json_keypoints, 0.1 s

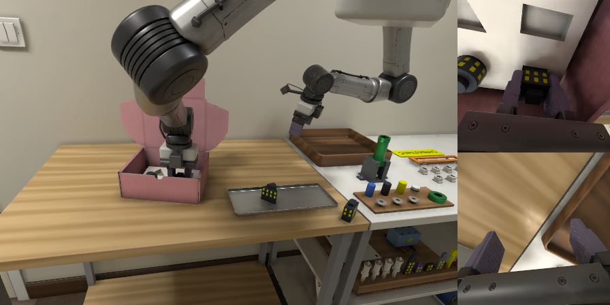R 200 -157 947, 21 -17 -96, -2 -99 17, 94. L 400 247 847, 0 0 -100, -88 -48 0, 33. Base. Camera -59 746 1239, 47 -78 -41, -84 -54 5
{"right": {"points": [174.2, -136.1, 1062.3, 201.1, -100.4, 937.2, 198.9, -212.7, 956.7]}, "left": {"points": [400.1, 247.1, 966.6, 376.8, 234.0, 846.7, 422.9, 259.4, 846.5]}, "base": [0.0, 0.0, 0.000]}

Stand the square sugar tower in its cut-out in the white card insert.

{"right": {"points": [174.2, -136.2, 1062.4, 201.1, -100.5, 937.3, 199.0, -212.8, 956.7]}, "left": {"points": [400.2, 247.2, 962.5, 379.6, 235.6, 842.6, 420.6, 258.3, 842.5]}, "base": [-0.1, 0.0, 0.000]}
